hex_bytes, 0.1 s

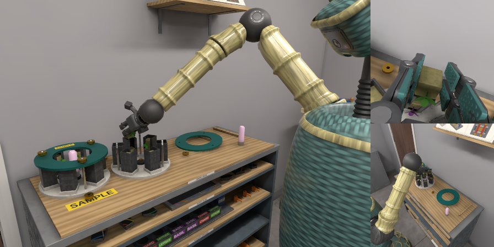R -241 323 1047, -53 48 70, 74 -14 65, 35. Base. Camera 1362, 0 28 96, 100 0 0

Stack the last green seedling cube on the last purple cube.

7EF7F4816814830832B84800800800
